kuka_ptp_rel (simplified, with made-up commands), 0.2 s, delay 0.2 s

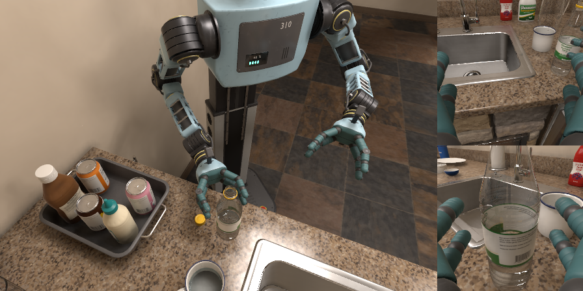R joints -47 6 2 132 -142 -5 -122, 410 -256 1035, 100 0 -3, 0 -100 0, 86, tips 19 -51 131, 19 51 132, -19 51 131, -19 -51 131. L joints -2 43 -26 131 -118 25 -114, 438 36 1104, 56 -81 -17, -82 -57 0, 112, tips 19 66 131, 19 -66 131, -19 -66 131, -19 66 131. Torso joints 817. Camera 696 -393 1608, -62 25 -74, 38 93 0

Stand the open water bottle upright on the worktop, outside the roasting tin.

R: PTP_REL {A1 -0.65, A2 0.08, A3 0.00, A4 0.47, A5 0.02, A6 -0.22, A7 0.00}
